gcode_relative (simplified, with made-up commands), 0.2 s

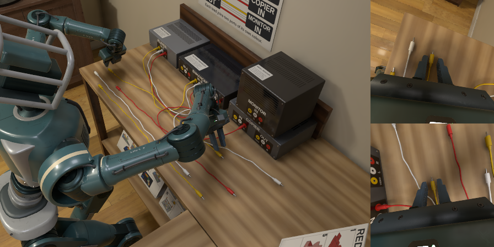R 543 -244 60, 3 -49 -87, -100 -7 0, 22. L 425 421 59, -6 49 -87, 99 13 0, 23. Base. Camera 1 -793 993, 39 55 -73, 83 -56 2

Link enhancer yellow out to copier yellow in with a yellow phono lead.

T1 G91 G1 X1.2 Y4.0 Z-16.1 A-0.1 B-0.5 C0.5 S22.4
T2 G91 G1 X1.1 Y3.1 Z-15.2 A-0.1 B-0.5 C0.1 S22.7
